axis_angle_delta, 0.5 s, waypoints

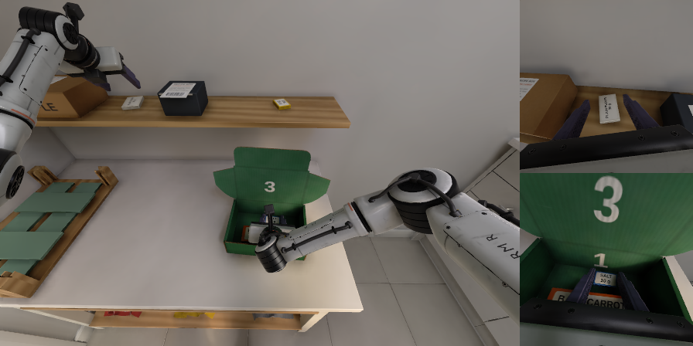R 531 -46 783, 76 -7 -64, -9 -100 0, 54. L 794 449 1154, 74 19 -64, 25 -97 0, 79. Base. Head 0 44. Camera 152 0 1375, 72 0 -69, 0 -100 0

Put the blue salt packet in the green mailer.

right position: 0.0 0.0 0.0; gripper: 6.6
left position: 1.6 0.3 -3.0
base: 0.0 0.0 0.0
